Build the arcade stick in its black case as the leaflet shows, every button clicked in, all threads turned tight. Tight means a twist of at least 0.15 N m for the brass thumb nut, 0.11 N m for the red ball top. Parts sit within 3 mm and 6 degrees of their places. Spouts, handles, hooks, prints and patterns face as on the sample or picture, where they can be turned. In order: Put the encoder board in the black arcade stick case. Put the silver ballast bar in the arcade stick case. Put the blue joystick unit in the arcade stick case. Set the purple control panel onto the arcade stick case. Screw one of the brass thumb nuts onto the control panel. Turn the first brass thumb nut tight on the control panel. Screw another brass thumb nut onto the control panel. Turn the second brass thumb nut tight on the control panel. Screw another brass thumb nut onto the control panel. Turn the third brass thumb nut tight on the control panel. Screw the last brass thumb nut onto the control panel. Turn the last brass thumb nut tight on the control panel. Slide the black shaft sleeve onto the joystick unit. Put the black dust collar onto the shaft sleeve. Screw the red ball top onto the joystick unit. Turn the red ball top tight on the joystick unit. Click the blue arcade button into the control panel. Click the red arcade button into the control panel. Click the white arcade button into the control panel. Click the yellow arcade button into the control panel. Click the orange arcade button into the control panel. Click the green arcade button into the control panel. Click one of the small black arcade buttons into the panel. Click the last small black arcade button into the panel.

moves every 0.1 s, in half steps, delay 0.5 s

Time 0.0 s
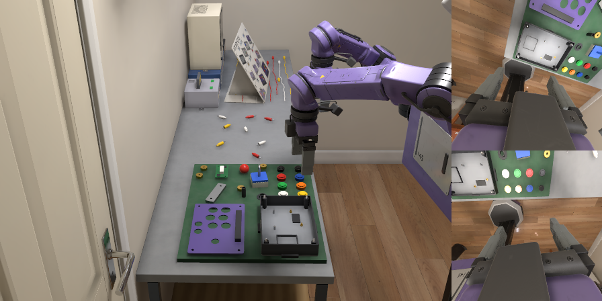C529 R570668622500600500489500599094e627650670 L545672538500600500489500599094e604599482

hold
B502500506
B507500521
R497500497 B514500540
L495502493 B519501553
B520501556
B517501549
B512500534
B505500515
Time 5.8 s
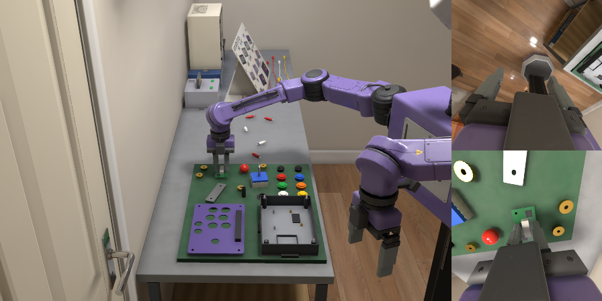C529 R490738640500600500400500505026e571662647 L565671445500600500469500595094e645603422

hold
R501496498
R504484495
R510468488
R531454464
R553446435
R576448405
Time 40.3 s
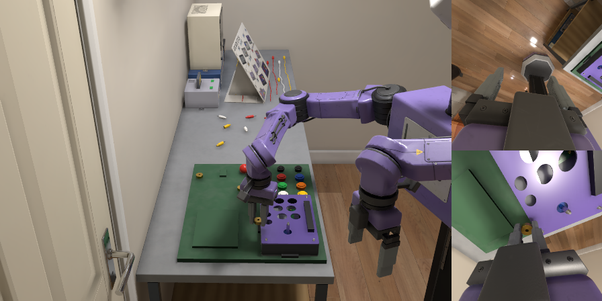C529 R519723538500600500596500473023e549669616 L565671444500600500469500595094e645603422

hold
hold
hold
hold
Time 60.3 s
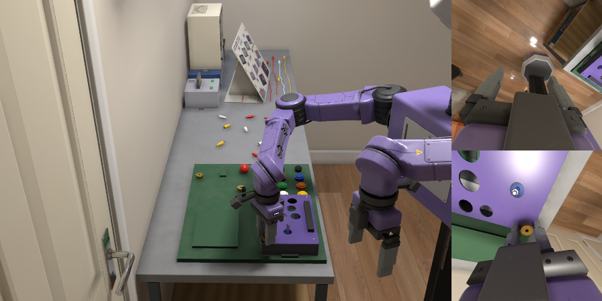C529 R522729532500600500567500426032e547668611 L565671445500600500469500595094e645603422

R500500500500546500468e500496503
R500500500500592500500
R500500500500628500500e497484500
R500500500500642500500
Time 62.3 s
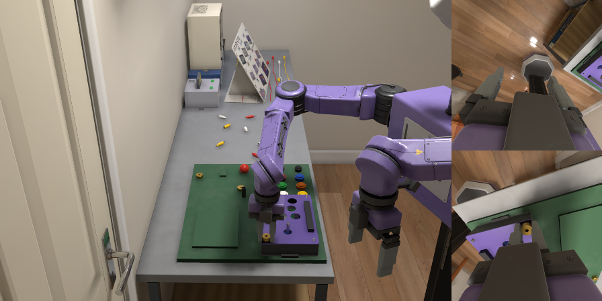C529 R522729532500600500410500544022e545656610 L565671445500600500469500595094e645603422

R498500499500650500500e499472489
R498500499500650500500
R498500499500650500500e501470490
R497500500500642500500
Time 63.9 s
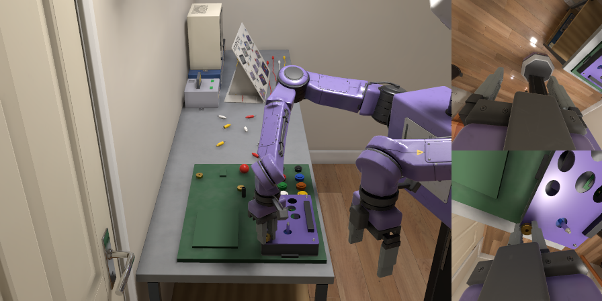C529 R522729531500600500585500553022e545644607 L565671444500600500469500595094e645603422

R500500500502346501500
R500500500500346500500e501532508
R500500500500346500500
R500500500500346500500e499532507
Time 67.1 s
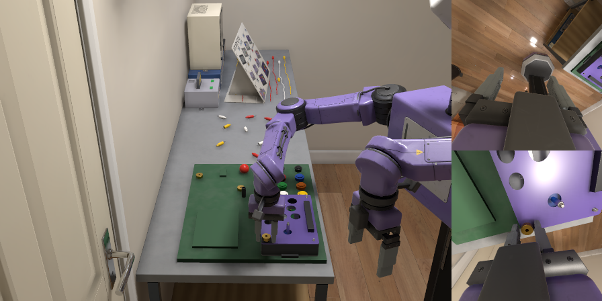C529 R522729531500600500599500485032e547671611 L565671445500600500469500595094e645603422

R502500501500656500500
R502500501500658500500e496478499
R502500501500658500500
R501500498500658500500e497480500
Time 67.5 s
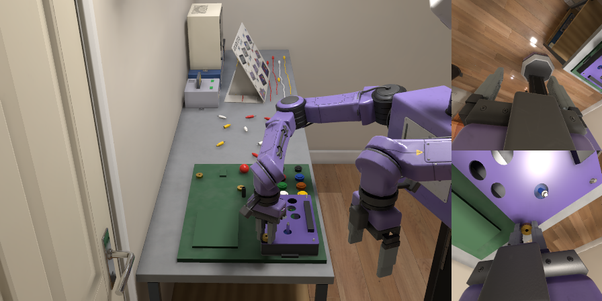C529 R521729532500600500564500423022e547669611 L565671445500600500469500595094e645603422

R501500498500656500500
R501500498500656500500e497480497
R501500498500656500500
R501500498500658500500e497474497
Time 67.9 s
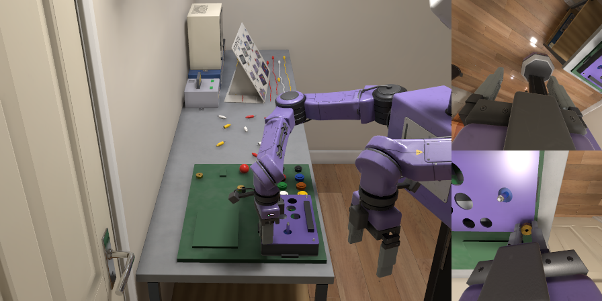C529 R521729532500600500483500401022e546665612 L565671445500600500469500595094e645603422

R501500498500658500500e497478495
R501500498500658500500
R500500497500658500500e497476492
R500500497500658500500
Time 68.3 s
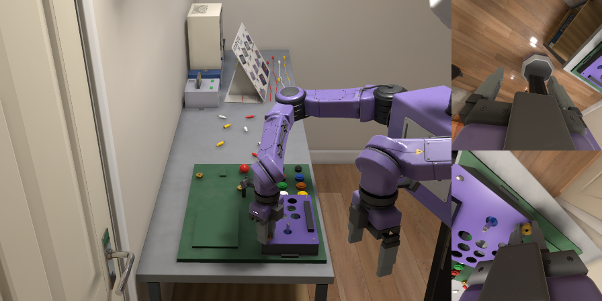C529 R521729532500600500420500440022e546661611 L565671445500600500469500595094e645603422

R500500497500658500500e498474493
R498500499500656500500
R498500499500652500500e500476497
R498500499500632500500
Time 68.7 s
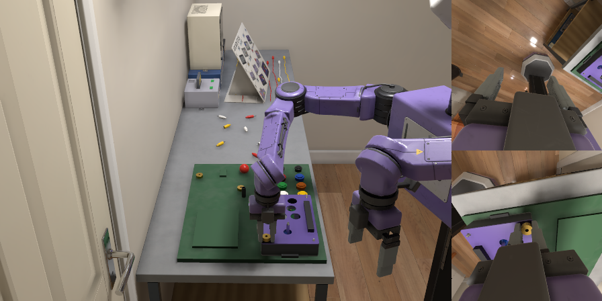C529 R522729532500600500403500524022e545657610 L565671445500600500469500595094e645603422

R498500499500610500500
R498500499500590500500e500482494
R498500499500578500500
R498500499500572500500
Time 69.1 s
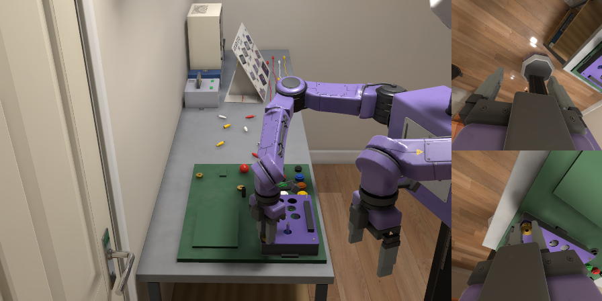C529 R522729532500600500455500589022e545652609 L565671445500600500469500595094e645603422

R497500500500570500500e500492497
R497500500499570502500
R497500500499568502500
R500500500500492500500
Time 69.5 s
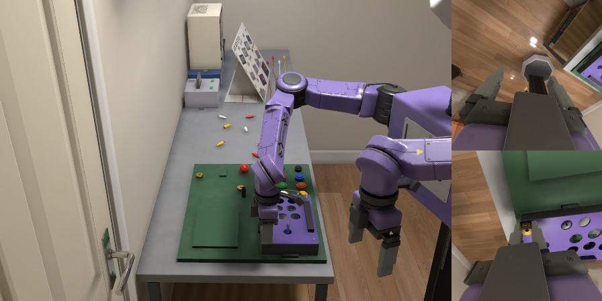C529 R522729532500600500510500600022e545649608 L565671445500600500469500595094e645603422

hold
hold
hold
hold
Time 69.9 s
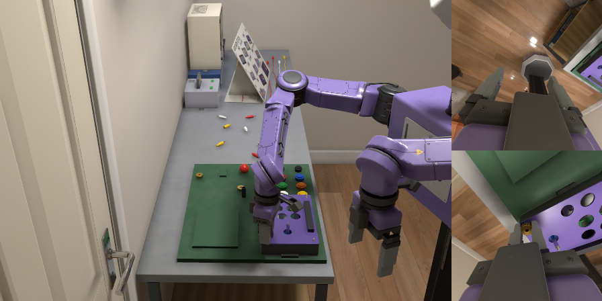C529 R522729532500600500546500589022e545648608 L565671445500600500469500595094e645603422

R500500500500496500513
Re500506503
hold
hold
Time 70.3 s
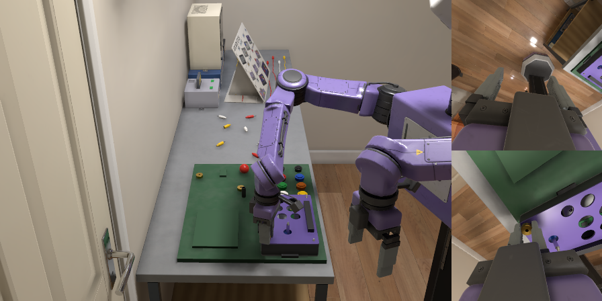C529 R522729532500600500535500594022e545647608 L565671445500600500469500595094e645603422

R500498500
R500486500
R499474504500496500500
R492468519500476500500
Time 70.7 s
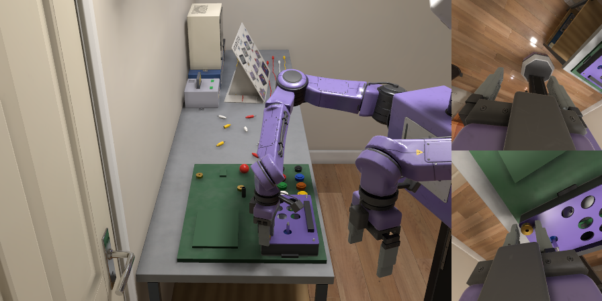C529 R522729532500600500534500594035e545648608 L565671445500600500469500595094e645603422

R478468541500454500500e511504539
R459476575501430498500e520512562
R444484605501416498500e527524576
R432492629500408500500
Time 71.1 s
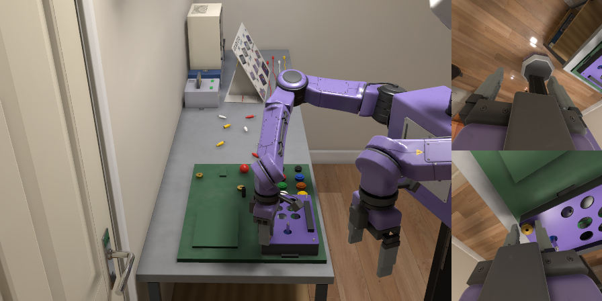C529 R522727532500600500533500594035e545647608 L565671445500600500469500595094e645603422

R427498640500404500500
R425502646500404500500
R423504648500404500500e539522565
R423508648502406501500e536528557
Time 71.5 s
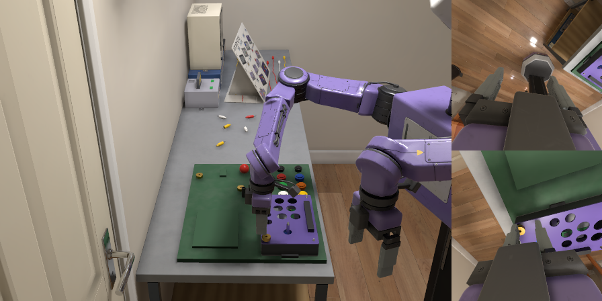C529 R515723544500600500495500600035e548648617 L565671444500600500469500595094e645603422

R422510649502408501500
R422514649502408501500
R422514649500408500500
R423516648500408500500
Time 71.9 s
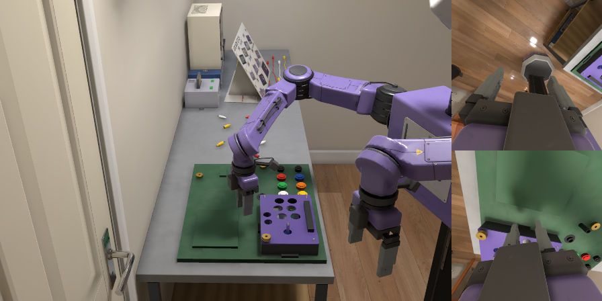C529 R504723564500600499451501587035e554652629 L565671445500600500469500595094e645603422

R423516645502408501500e500522500
R423520645502406501500
R423524645502404501500
R424526640502404501500
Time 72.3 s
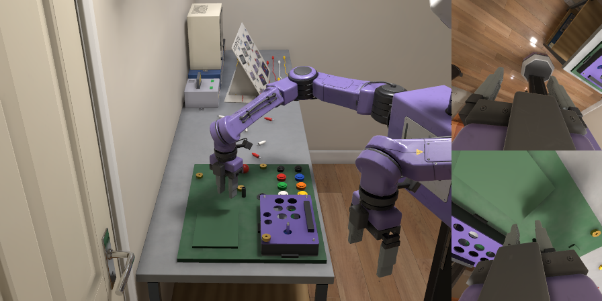C529 R492725588501600500415501552035e559655636 L565671445500600500469500595094e645603422

R430530630502404501500
R444530602500414503500
R460532574500426503500
R476526540500452503500
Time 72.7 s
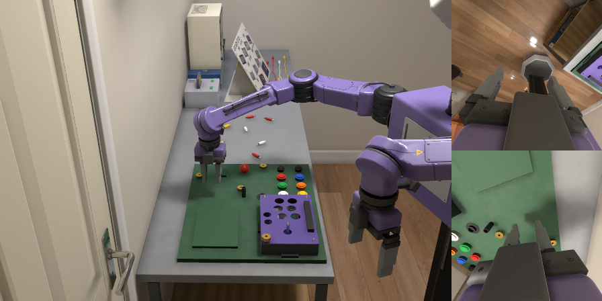C529 R478728614501600500400501496035e558658635 L565671445500600500469500595094e645603422

R487520518502474501500
hold
R497504500502496501500
hold
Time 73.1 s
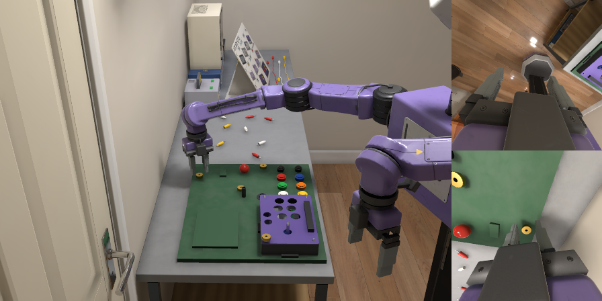C529 R470733630501600500410501456035e552663625 L565671445500600500469500595094e645603422

hold
hold
R509510502
R516518503500502500500
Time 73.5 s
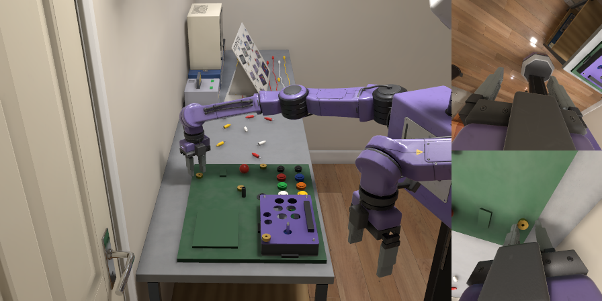C529 R468735632500600500416500446035e550665620 L565671445500600500469500595094e645603422

R516528503500504500500
R509530502
R504522501
hold
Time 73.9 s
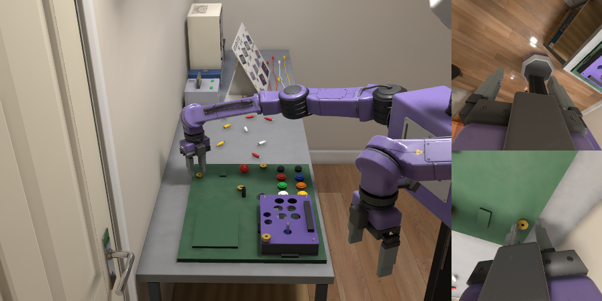C529 R468736632500600500416500446035e550665621 L565671445500600500469500595094e645603422

hold
hold
hold
R500500500500500500465
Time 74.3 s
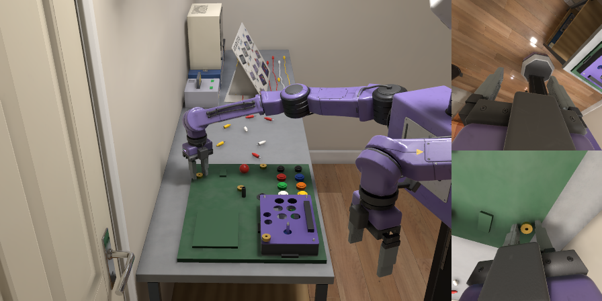C529 R470740633500600500415500447035e551666624 L565671445500600500469500595094e645603422

hold
hold
hold
hold
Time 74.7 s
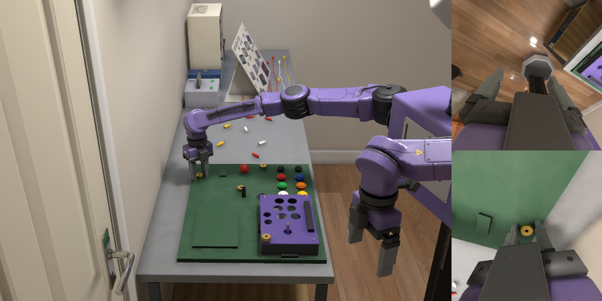C529 R470740633500600500415500447035e551666624 L565671445500600500469500595094e645603422

R500500500
R500492500
R500480500500498500500
R509466489500484500500e515488531
R525460471500462500500
R545456444500438500500
R570454415500418500500
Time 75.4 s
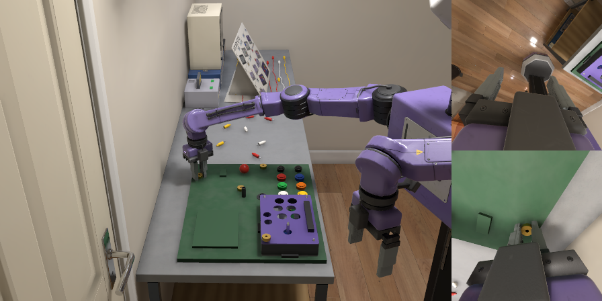C529 R470740633500600500415500447022e551666624 L565671445500600500469500595094e645603422

R591454391498406499500
R605458374498402499500
R612462367498402496500e550488549
R613464365500402497500
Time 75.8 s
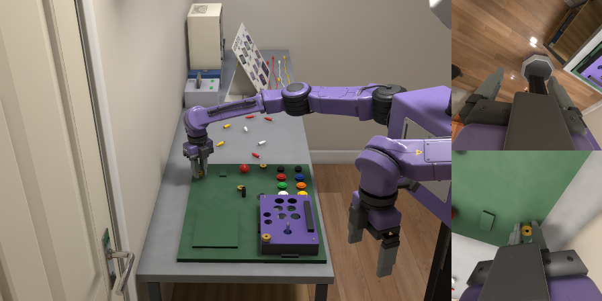C529 R473735629500600501425500434022e556663631 L565671445500600500469500595094e645603422

R613468365500404497500
R613470365498404499500
R614472364500406497500
R613474362500406497500
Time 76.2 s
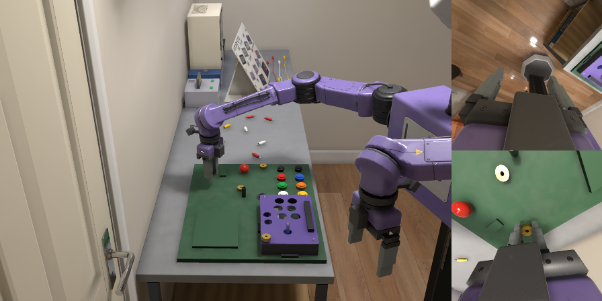C529 R486729613499600501462500408022e565659642 L565671445500600500469500595094e645603422

R613478362500406497500e477502480
R614482361500406497500e465506467
R616484362500404497500e457510458
R616486362500404497500e448510444
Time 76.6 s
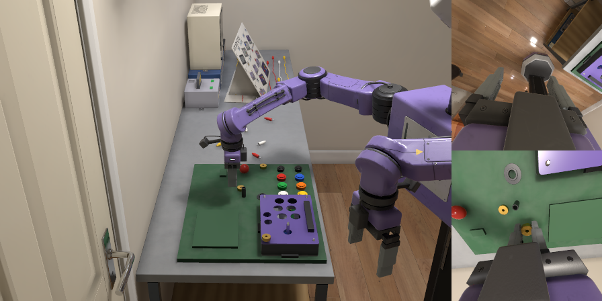C529 R503723592499600501514501401022e568658645 L565671445500600500469500595094e645603422

R614490364498402499500e442512432
R613496362498402499500e435512413
R609506367498400499500e436516400
R605518374498398499500e441524391
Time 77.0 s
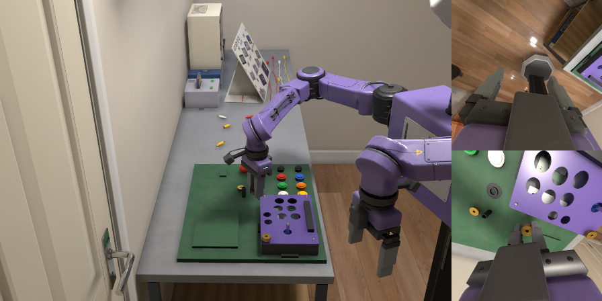C529 R524719567499600501566501425022e563658641 L565671445500600500469500595094e645603422

R588530394498406499500e454532400
R565540424498422499500e471538423
R540540453498444499500e486538451
R520532477
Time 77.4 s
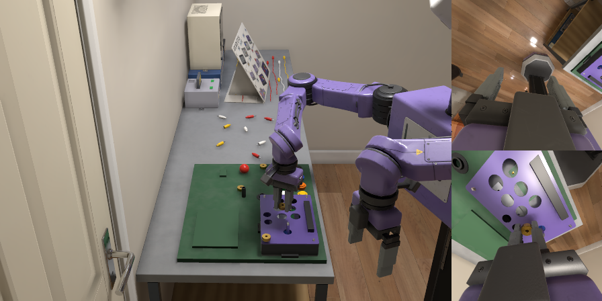C529 R542719545500600500596501471022e553660628 L565671445500600500469500595094e645603422

R508520491
R503510497
hold
R500502500
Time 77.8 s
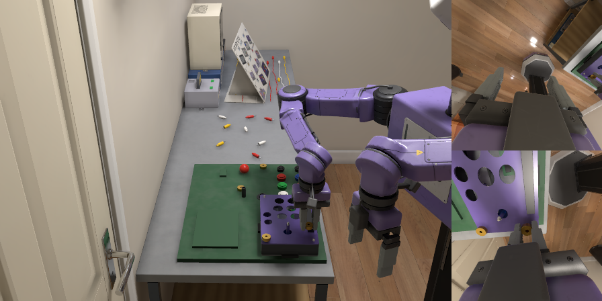C529 R553723532500600500599500514022e547665614 L565671444500600500469500595094e645603422

hold
hold
R500502503
hold
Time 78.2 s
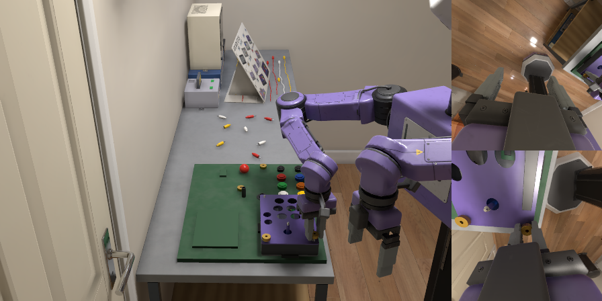C529 R555727530500600500597500523022e547668613 L565671445500600500469500595094e645603422

R502506501
R502508501
R502512501
R500510500
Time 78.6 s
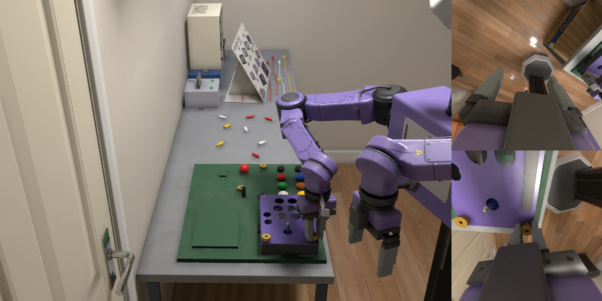C529 R554727530500600500597500523022e547668613 L565671445500600500469500595094e645603422

hold
R500500500
hold
hold
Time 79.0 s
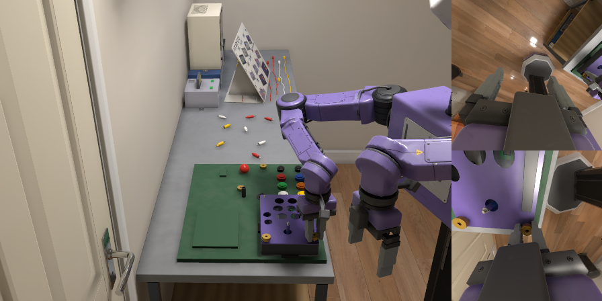C529 R555728530500600500597500523022e547668614 L565671445500600500469500595094e645603422

hold
hold
hold
R500500500500548500500
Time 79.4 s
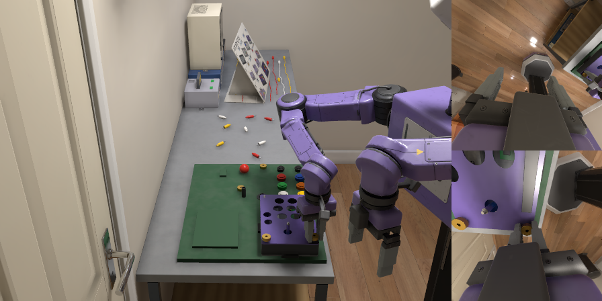C529 R555728530500600500597500523022e547668614 L565671445500600500469500595094e645603422

R501500498500598500500e495482496
R501500498500638500500
R501502498500654500500e495478496
R500502500500658500500
R500502500500660500500e497480495
R500502500500660500500
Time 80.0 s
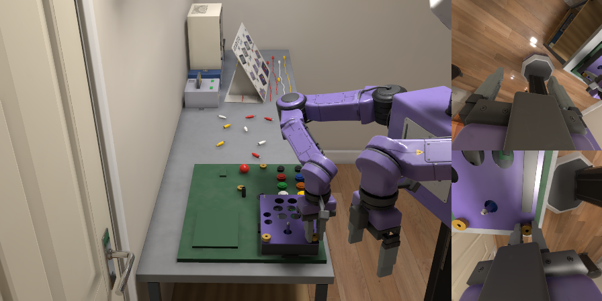C529 R555728530500600500599500511022e547667613 L565671445500600500469500595094e645603422

R500502500500662500500e497478495
R500502500500662500500
R500502500500662500500e497476492
R500502500500660500500
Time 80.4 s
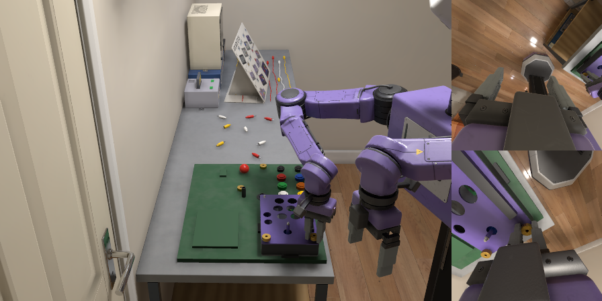C529 R555728530500600500575500434022e546663613 L565671445500600500469500595094e645603422

R500502500500660500500e497474495
R500502500500660500500
R500502500500662500500e498472490
R500502500500662500500
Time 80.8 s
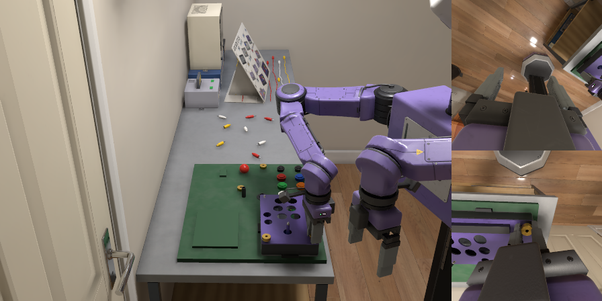C529 R555728530500600500495500400022e546658612 L565671445500600500469500595094e645603422

R500502500500662500500e499474489
R500502500500660500500
R500502500500660500500e500474494
R500502500500660500500
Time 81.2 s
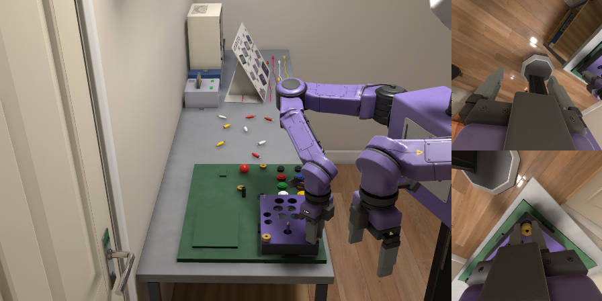C529 R555728530500600500419500441022e545653611 L565671445500600500469500595094e645603422

R500502500500662500500e500472487
R500502500500662500500
R500502500500662500500e502470489
R500502500500660500500e502470489
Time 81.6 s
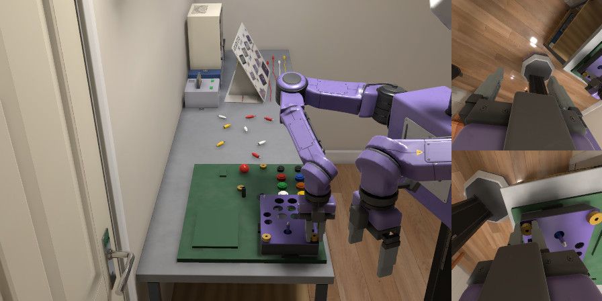C529 R555728530500600500407500537022e545649610 L565671445500600500469500595094e645603422

R500502500500652500500
R500502500500612500500
hold
hold
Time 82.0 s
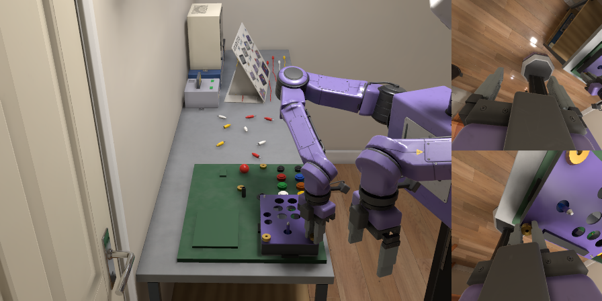C529 R555728530500600500460500592022e545643608 L565671445500600500469500595094e645603422

hold
R500502500500502500500
hold
hold
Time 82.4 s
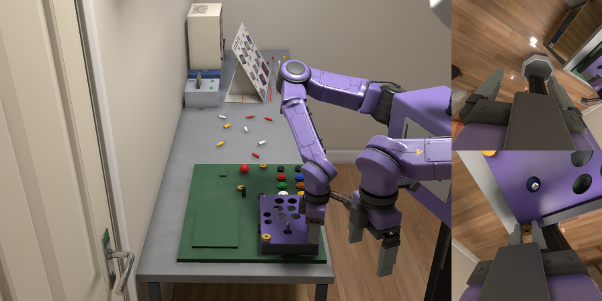C529 R555728530500600500534500594022e546639606 L565671445500600500469500595094e645603422

R500500500
hold
hold
hold
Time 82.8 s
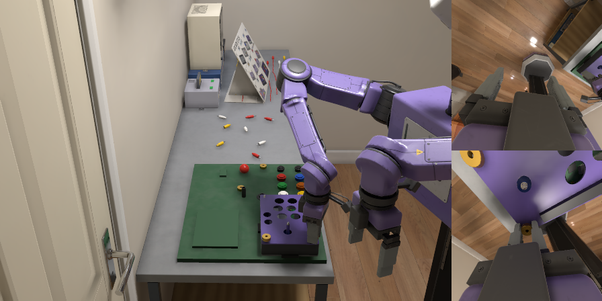C529 R555728530500600500541500591022e546638606 L565671445500600500469500595094e645603422

R500500500500452500510
R500502500500404500500e497524510
R500502500500366500500
R502502501500350500500e497538513
R500500500500346500500
R500500500500344500500e498536511
R500500500500344500500
